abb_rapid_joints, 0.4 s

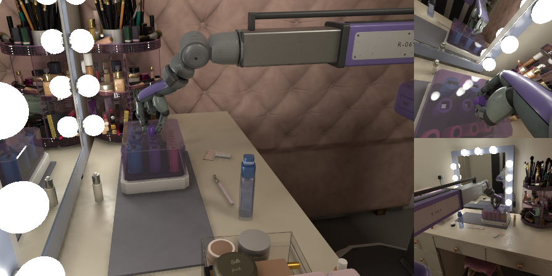R joints 2 89 203 -20 -55 34, 842 -61 135, 2 0 -100, 87 -49 2, 17, tips 15 31 121, 23 63 122, 6 63 123, -8 28 64, -17 31 56. Torso joints 612. Camera 816 745 447, -13 -91 -40, -99 14 0
MoveAbsJ [1.6,88.5,203.2,-19.9,-55.4,34.3], vmax, fine, tool0;
g_MoveTo 16.5;
Set_thumb [14.9,31.4,121.3];
Set_index [23.5,63.0,122.2];
Set_middle [6.3,62.8,122.5];
Set_ring [-8.3,28.4,64.2];
Set_little [-17.0,31.5,56.3];
Set_torso [611.8];

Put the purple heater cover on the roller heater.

MoveAbsJ [1.7,88.4,203.8,-19.9,-55.3,34.2], vmax, fine, tool0;
g_MoveTo 23.7;
Set_thumb [15.1,26.6,121.6];
Set_index [23.7,67.5,122.3];
Set_middle [6.4,67.5,122.7];
